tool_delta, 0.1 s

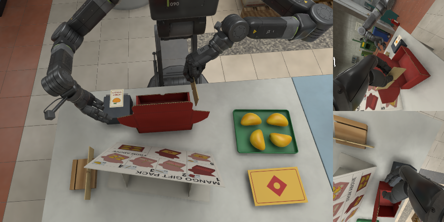R -252 733 295, 80 52 -29, -46 85 24, 27, tips 15 26 125, 24 67 126, 6 67 125, -10 40 66, -22 39 60. L 81 673 430, -9 89 -45, 99 13 7, 0, tips 16 -41 124, 23 -54 125, 7 -54 125, -10 -42 56, -22 -42 51. Base. Camera 894, -3 92 40, 100 3 0

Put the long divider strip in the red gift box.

R536514505476498491501t500500500i500501499r500500499l500500500 L498513505498502505500t502486495i498508497m499506497r500500500l500500500 B500500500
